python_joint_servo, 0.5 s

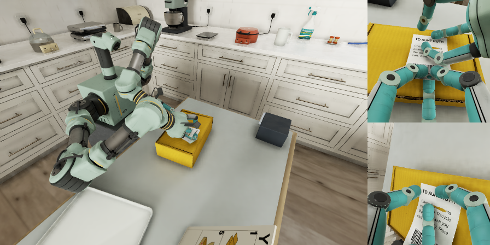R joints 94 46 -63 100 -102 86 -30, 548 -122 106, 33 65 -69, -31 -61 -73, 24, tips 0 -21 147, 17 9 146, -18 9 147. L joints 149 -13 -112 109 -120 82 47, 458 -125 111, 85 1 -53, 33 -80 50, 5, tips 0 12 146, 11 -4 146, -7 -4 146. Torso joints 74. Base. Camera 726 -570 555, -34 69 -64, 90 44 -1
right.servo_j([1.646, 0.802, -1.099, 1.753, -1.778, 1.502, -0.527])
right.gripper.move(0.024)
right.move_thumb(0.000, -0.021, 0.147)
right.move_index(0.017, 0.009, 0.146)
right.move_middle(-0.018, 0.009, 0.147)
left.servo_j([2.603, -0.235, -1.952, 1.901, -2.090, 1.438, 0.812])
left.gripper.move(0.005)
left.move_thumb(0.000, 0.012, 0.146)
left.move_index(0.011, -0.004, 0.146)
left.move_middle(-0.007, -0.004, 0.146)
torso.move(0.074)
base.move(0.000, 0.000, 0.000)

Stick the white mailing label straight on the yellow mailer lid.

right.servo_j([1.637, 0.800, -1.104, 1.753, -1.781, 1.499, -0.526])
right.gripper.move(0.035)
right.move_index(0.022, 0.018, 0.149)
right.move_middle(-0.020, 0.018, 0.148)
left.servo_j([2.710, -0.132, -1.856, 2.072, -2.031, 1.494, 0.826])
left.gripper.move(0.036)
left.move_thumb(0.000, 0.023, 0.147)
left.move_index(0.020, -0.012, 0.147)
left.move_middle(-0.028, -0.016, 0.146)
